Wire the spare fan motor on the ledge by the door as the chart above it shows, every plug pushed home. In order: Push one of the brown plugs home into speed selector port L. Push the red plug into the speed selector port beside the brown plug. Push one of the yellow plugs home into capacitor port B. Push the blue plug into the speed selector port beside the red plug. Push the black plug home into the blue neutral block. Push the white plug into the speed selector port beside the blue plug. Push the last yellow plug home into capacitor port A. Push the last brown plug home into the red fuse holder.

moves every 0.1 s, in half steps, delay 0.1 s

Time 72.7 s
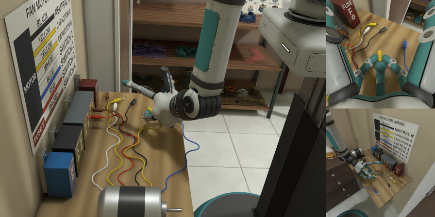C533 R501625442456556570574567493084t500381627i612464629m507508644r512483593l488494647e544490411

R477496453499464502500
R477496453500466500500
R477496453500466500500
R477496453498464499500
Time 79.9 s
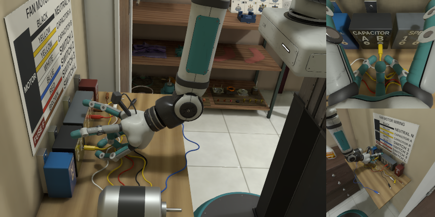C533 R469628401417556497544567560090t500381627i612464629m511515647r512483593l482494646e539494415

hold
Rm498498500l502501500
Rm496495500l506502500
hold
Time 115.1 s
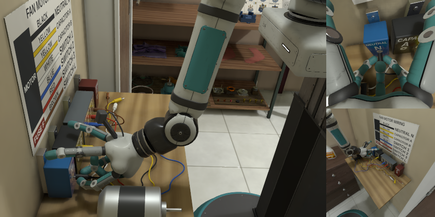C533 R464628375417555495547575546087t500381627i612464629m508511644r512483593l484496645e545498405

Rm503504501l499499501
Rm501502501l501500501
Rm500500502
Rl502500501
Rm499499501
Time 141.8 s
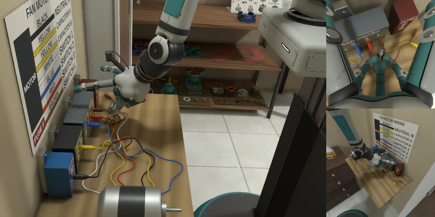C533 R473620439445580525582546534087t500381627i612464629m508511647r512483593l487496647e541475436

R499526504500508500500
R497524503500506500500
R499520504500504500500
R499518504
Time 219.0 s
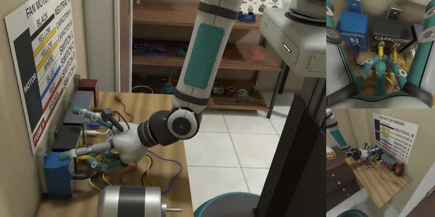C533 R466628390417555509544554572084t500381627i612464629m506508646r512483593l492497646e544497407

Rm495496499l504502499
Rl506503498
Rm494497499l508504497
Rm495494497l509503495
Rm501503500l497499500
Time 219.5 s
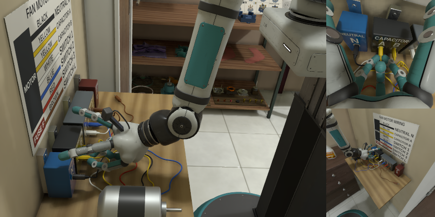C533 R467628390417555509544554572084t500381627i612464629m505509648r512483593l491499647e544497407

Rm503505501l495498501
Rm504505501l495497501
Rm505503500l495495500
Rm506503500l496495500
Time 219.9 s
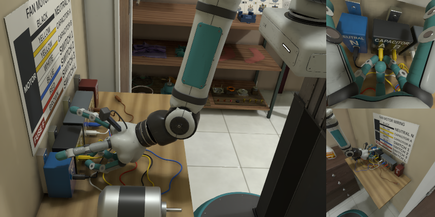C533 R464628390417555509544555571088t500381627i612464629m507514649r512483593l486497648e543497407

Rm502501500l497498500
Rl499501501
Rm499501501l501502500
Rm497500500l502502500
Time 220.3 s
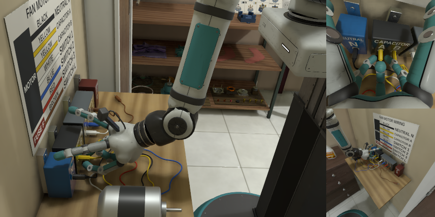C533 R464628390417555509544555571089t500381627i612464629m510515648r512483593l483494648e543498407

Rm498499500
hold
Rm501500499l499500499
Rm502500499l499499499
Rl498499499
R506490502
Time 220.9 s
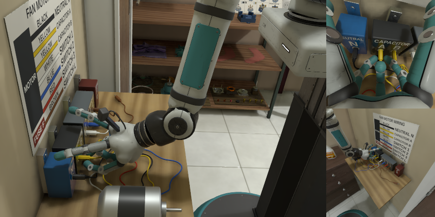C533 R464628390417555509544555571088t500381627i612464629m509514647r512483593l484496647e543498407

R511480505500502500500l499499500
R517470526498510499500
R517466552496518501500m501500499
R514470578496528501500
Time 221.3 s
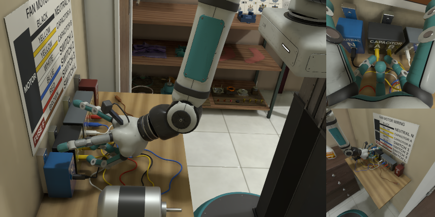C533 R467623394417555512547555569089t500381627i612464629m510514647r512483593l479492649e544494408

R513478594494534500500l504503498
R511484600493536502500l501501499
R511488600493536502500
R511492600495536503500
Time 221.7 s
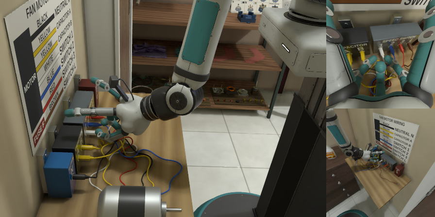C533 R469619415422555530562559552089t500381627i612464629m511514646r512483593l483495646e543488414

R513496600495536503500
R511498600495536503500
R511500600495536503500
R511506600494534505500
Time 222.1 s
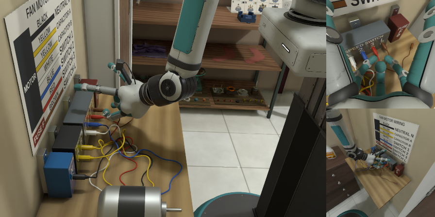C533 R471619434430556545571562534089t500381627i612464629m511514646r512483593l483495646e540486421

R511514598494534505500
R512522596496534505500
R509528591496532505500
R508528574497526503500
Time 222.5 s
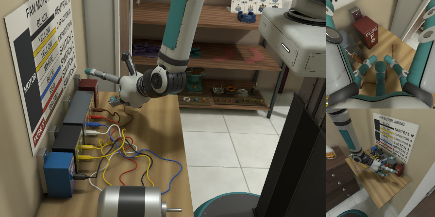C533 R474623458444556561575566509089t500381627i612464629m511514646r512483593l483495646e534489429

R507522557499520502500
R506516540499514502500
R504512526499510502500
R503506516499506502500
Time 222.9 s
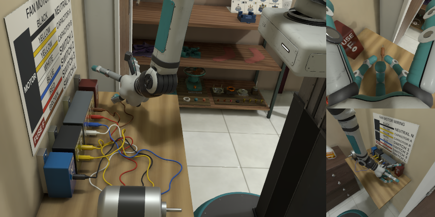C533 R475628470452556568574567498089t500381627i612464629m511514646r512483593l483495646e529494435

R503502511
R502500507500502500500
hold
hold
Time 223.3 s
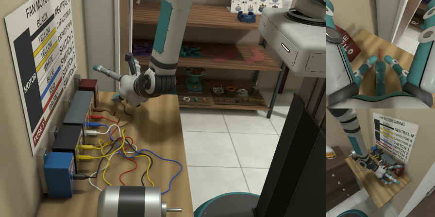C533 R475629472453556569574567496089t500381627i612464629m511514646r512483593l483495646e528495436

hold
hold
R496508511
R489518522498502499500
R487522523498504499500
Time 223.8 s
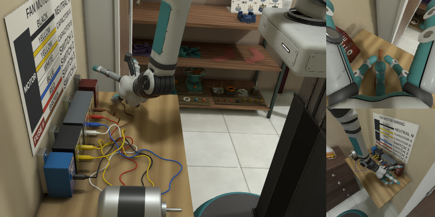C533 R475630473454556569574567496089t500381627i612464629m511514646r512483593l483495646e528496437

R488522519
R493520515
R498514508
R499510504
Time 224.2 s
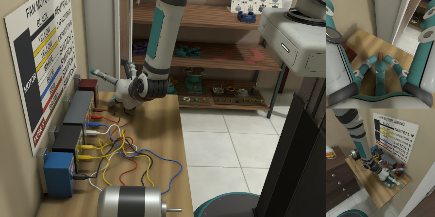C533 R472635477455556569574567494089t500381627i612464629m511514646r512483593l483495646e525501440

R501506503
Rm500501501l498500501
Rm499503501l497501502
Rm498505502l495502503
Rm498507502l494503503
R503502503500502500500m497508503l492504503
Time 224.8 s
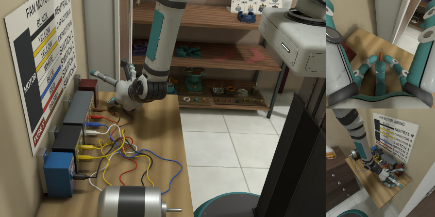C533 R472636477455556569574567494089t500381627i612464629m511513646r512483593l484494646e525502440

R505504504m497509502l491504503
R507504504
hold
hold
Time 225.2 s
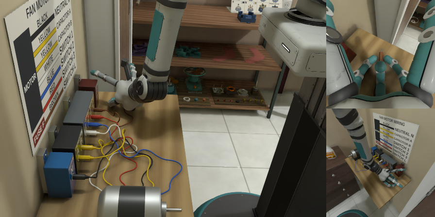C533 R472636477455556570574567494089t500381627i612464629m510514646r512483593l483494647e525502440

hold
Rm497495500l506503500
Rl505503500
Rm497495500l505504500
Rm496496499l505506498
Rm495497499l503507498
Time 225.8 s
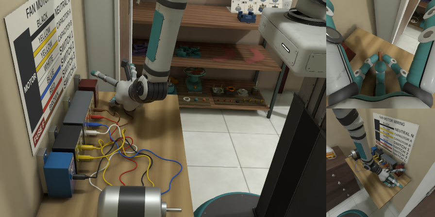C533 R472636477455556570574567494086t500381627i612464629m509510647r512483593l488494647e525503440

Rm494497499l501508497
Rm493498498l496509498
Rm492500497l493508499
Rm492502497l493508499
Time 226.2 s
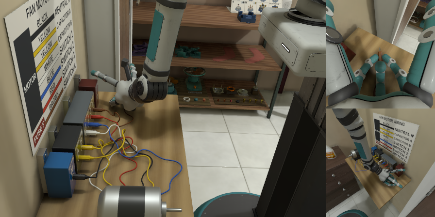C533 R472636477455556570574567494085t500381627i612464629m508508648r512483593l487495647e525503440

Rm494505499
Rm496506499l496508500
Rm497506499l499508501
Rm499505500l503509499
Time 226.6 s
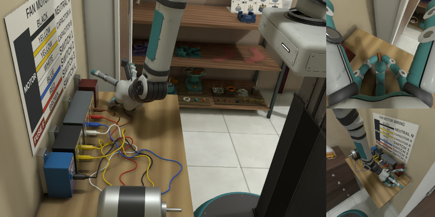C533 R472636477455556570574567494085t500381627i612464629m506510646r512483593l485496645e525503440

Rm499504501l504508499
Rm499502502l504508499
Rm493491495l510505495
Rm492490493l511505493
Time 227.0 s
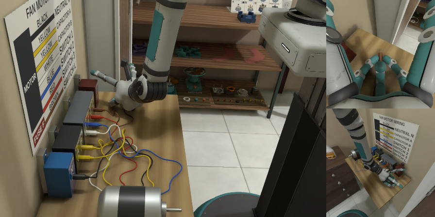C533 R472636477455556570574567494086t500381627i612464629m508511646r512483593l487497646e525503440

Rm492491492
Rm492493493l509506493
Rm492494494
Rl508507494
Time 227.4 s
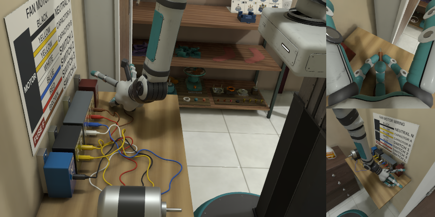C533 R472637477455556570574567494085t500381627i612464629m508509645r512483592l489495646e525503440

hold
hold
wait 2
R506480500
R509462497
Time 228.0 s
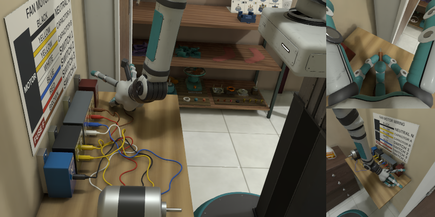C533 R472637477455556570574567493085t500381627i612464629m508509645r512483592l489495645e525503440

R510456488
R511462485
R507476492
R504492499
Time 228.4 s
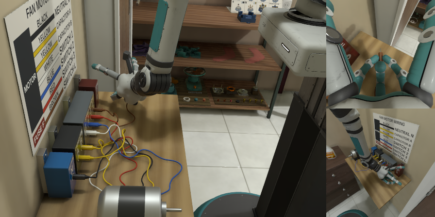C533 R474629474455556570574567494085t500381627i612464629m508509645r512483593l489496645e528495438

hold
hold
R503496499500486500500
R506494495499474502500
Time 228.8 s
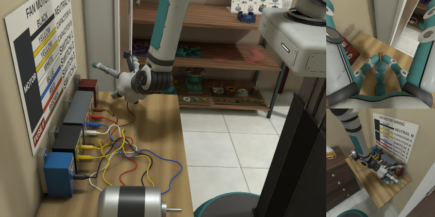C533 R474628474455556570574567494085t500381627i612464629m508510645r512483593l489496645e528494438

R508494494499468502500
R506494494500464500500
R506494494500464500500
R507494492500464500500
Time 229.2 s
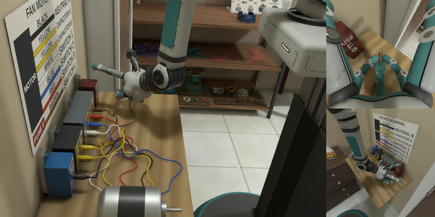C533 R475627472442556560574567508085t500381627i612464629m508510645r512483593l489496646e529491441

R507494492500462500500
R507494492499462502500
R506494494497462501500
R504494493498462499500
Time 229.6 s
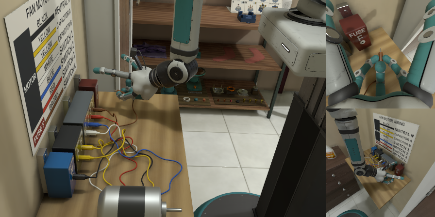C533 R475626469426556539567567531085t500381627i612464629m508510645r512483593l489496646e528489446

R504494493500462500500
R504494493500464500500
R502496494500466500500
R498498493499468502500
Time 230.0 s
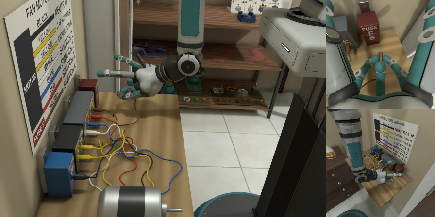C533 R476625467419556517556567549085t500381627i612464629m508510645r512483593l489496646e528488456

R491500495497474501500
R488504498498482499500
R487506500500490500500
R487504500
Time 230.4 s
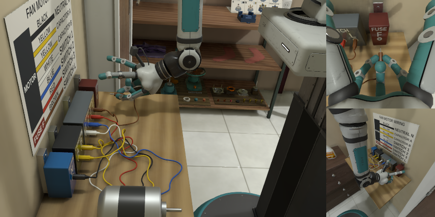C533 R474625465417556501546567558085t500381627i612464629m508510645r512483593l489496646e528488464

R492502500
hold
hold
hold
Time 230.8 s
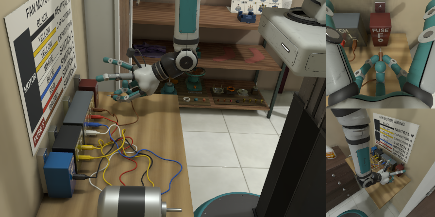C533 R472626464417556499545567559085t500381627i612464629m508510645r512483593l489496646e527490465

hold
R496496501
R487496502
R485498502
R485500502
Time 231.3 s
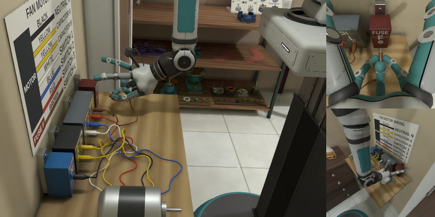C533 R470626465417556499545567559085t500381627i612464629m508510645r512483593l489496646e527489465

R485500502
R487500500
R489502501
R491502501
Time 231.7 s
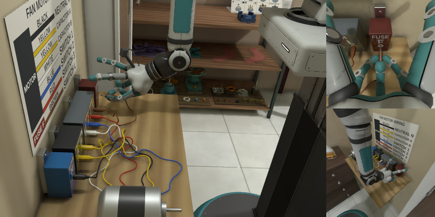C533 R466626464417556499545567559085t500381627i612464629m508510645r512483593l489496646e527490465

R491502501
R493502502
R494502500
R496500501
